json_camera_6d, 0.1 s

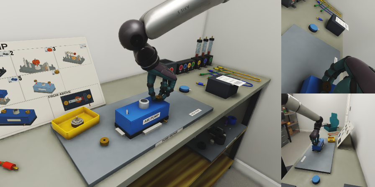R 61 8 601, -5 89 45, 87 -18 47, 19, tips 14 29 124, 24 62 125, 7 64 125, -10 41 61, -21 40 55. Camera 369, 5 -89 -45
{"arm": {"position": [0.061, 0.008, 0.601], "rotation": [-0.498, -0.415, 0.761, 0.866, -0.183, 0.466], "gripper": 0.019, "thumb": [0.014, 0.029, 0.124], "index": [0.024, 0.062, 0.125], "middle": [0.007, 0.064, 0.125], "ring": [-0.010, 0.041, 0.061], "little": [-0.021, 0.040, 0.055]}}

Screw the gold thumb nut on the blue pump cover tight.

{"arm": {"position": [0.062, 0.008, 0.601], "rotation": [0.062, -0.441, 0.895, 0.997, 0.073, -0.033], "gripper": 0.004, "thumb": [0.016, 0.032, 0.123], "index": [0.024, 0.060, 0.126], "middle": [0.006, 0.062, 0.125], "ring": [-0.010, 0.041, 0.061], "little": [-0.021, 0.040, 0.055]}}
